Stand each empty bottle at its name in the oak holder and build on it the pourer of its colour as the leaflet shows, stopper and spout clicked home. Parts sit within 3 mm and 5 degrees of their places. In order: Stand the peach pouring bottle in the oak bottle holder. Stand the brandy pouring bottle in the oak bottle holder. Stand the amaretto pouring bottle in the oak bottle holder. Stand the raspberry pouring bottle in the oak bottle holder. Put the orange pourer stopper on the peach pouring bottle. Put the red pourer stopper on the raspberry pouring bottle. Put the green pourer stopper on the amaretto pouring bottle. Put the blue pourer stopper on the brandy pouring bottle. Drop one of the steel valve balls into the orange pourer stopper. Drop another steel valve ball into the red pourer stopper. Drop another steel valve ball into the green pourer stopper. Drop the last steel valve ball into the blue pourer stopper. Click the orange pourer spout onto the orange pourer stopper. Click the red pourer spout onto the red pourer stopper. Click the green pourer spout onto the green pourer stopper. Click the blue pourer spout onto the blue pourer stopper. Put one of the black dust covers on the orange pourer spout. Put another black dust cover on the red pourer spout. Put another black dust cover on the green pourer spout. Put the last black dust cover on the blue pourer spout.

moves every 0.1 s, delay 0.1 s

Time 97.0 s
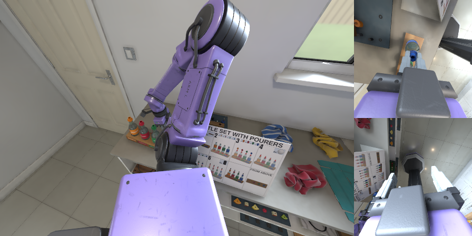C546 R611566222500600500509500400094e559517156 L489626352520598495475500403018e522509324 E585546

hold
hold
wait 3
L501489500
L503478501500499500500e513496482
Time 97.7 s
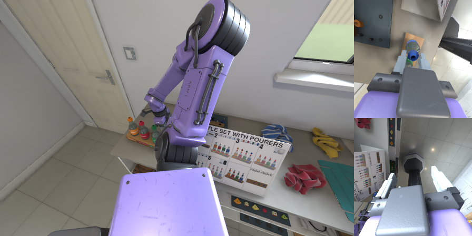C546 R611566222500600500509500400094e559517156 L489626352520598495475500403035e523508323 E585546

L514471509501495501500e522497473
L527472517501489502500e527500471
L541483526500484502500e528504476
L550496532500481503500e526508485
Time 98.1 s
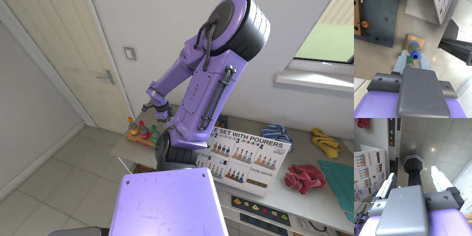C546 R611566222500600500509500400094e559517156 L494617356518598497483500401035e532508313 E585546

L554509535500480503500e524512495
L554516536500479503500e524515502
L554520535500479502500e524518507
L553521534500479502500e524520510
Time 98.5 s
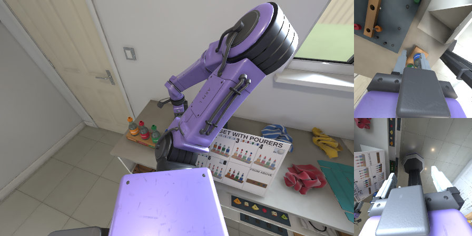C546 R611566222500600500509500400094e559517156 L512619368514599500507499400035e541513312 E585546

L553523533500480502500e523523511
L553525533500480502500e523526513
L553526533500480502500e523529514
L552527533500480502500e523531515
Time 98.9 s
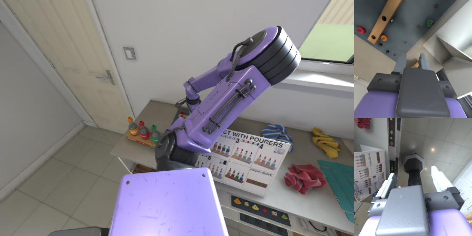C546 R611566222500600500509500400094e559517156 L531627380510599503531500405035e549522317 E585546

L551527533499480502500e522534516
L551528532499480502500
L551528532499480502500
L552528532499480502500
